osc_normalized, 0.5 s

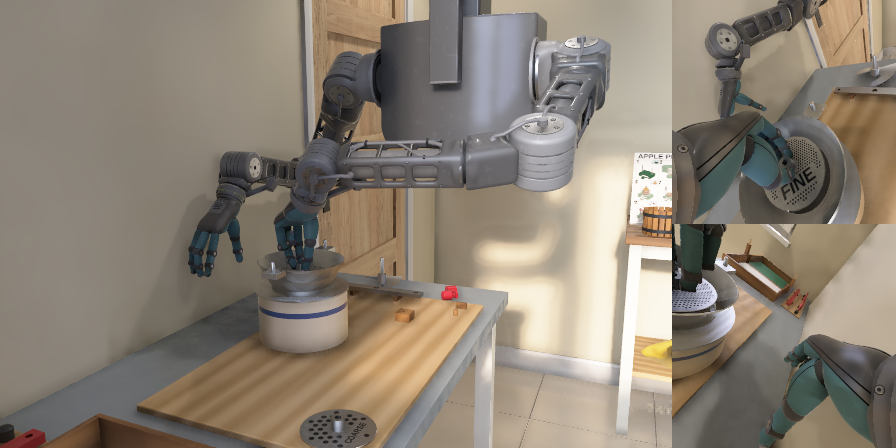R 333 -413 131, 0 0 -100, 100 0 0, 96, tips 15 -12 123, 21 106 124, 4 106 125, -13 107 122. L 365 -201 161, 0 0 -100, 50 87 0, 11, tips 15 -33 124, 24 -60 125, 6 -59 124, -10 -42 56. Base. Camera 1292 353 449, -87 -45 -19, -45 89 -2

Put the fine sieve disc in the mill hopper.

[0.000, 0.000, 0.000, 0.000, 0.000, 0.000, -1.00, 0.000, 0.000, 0.000, 0.000, 0.000, 0.000, 0.000, 0.000, 0.000, 0.000, 0.000, 0.000, 0.005, -0.004, -0.035, 0.013, 0.028, 0.000, 1.00, 0.000, 0.000, 0.000, 0.000, 0.000, 0.000, 0.000, 0.000, 0.000, 0.000, 0.000, 0.000, 0.000, 0.000, 0.000]
